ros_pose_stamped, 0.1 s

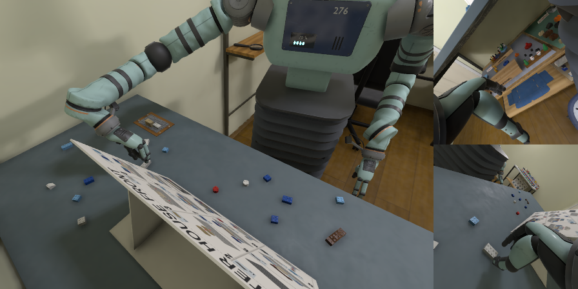R 481 -395 839, -1 0 -100, -4 100 0, 15, tips 13 20 104, 13 59 106, 5 36 62. L 175 250 641, 0 0 -100, -100 0 0, 81, tips 13 10 103, 18 -89 104, 3 -90 105. Base. Camera 777 -2 1286, -66 -31 -68, -40 92 -4
right_pose: {position: {x: 0.4806, y: -0.3951, z: 0.8392}, orientation: {x: 0.018, y: -1.000, z: 0.000, w: 0.003}}
right_gripper: {position: 0.0149}
right_thumb: {thumb_x: 0.0128, thumb_y: 0.0200, thumb_z: 0.1043}
right_index: {index_x: 0.0130, index_y: 0.0585, index_z: 0.1056}
right_middle: {middle_x: 0.0051, middle_y: 0.0364, middle_z: 0.0621}
left_pose: {position: {x: 0.1746, y: 0.2503, z: 0.6406}, orientation: {x: 0.707, y: -0.707, z: -0.002, w: 0.001}}
left_gripper: {position: 0.0806}
left_thumb: {thumb_x: 0.0127, thumb_y: 0.0103, thumb_z: 0.1033}
left_index: {index_x: 0.0178, index_y: -0.0890, index_z: 0.1043}
left_middle: {middle_x: 0.0035, middle_y: -0.0895, middle_z: 0.1053}
base: {forward: 0.0000, left: 0.0000, turn_left: 0.000}

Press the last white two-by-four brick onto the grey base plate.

right_pose: {position: {x: 0.4734, y: -0.3929, z: 0.8274}, orientation: {x: 0.000, y: -1.000, z: 0.004, w: 0.002}}
right_gripper: {position: 0.0150}
right_thumb: {thumb_x: 0.0130, thumb_y: 0.0205, thumb_z: 0.1044}
right_index: {index_x: 0.0129, index_y: 0.0587, index_z: 0.1056}
right_middle: {middle_x: 0.0050, middle_y: 0.0363, middle_z: 0.0622}
left_pose: {position: {x: 0.1746, y: 0.2503, z: 0.6405}, orientation: {x: 0.707, y: -0.707, z: -0.001, w: 0.002}}
base: {forward: -0.0001, left: 0.0000, turn_left: 0.000}
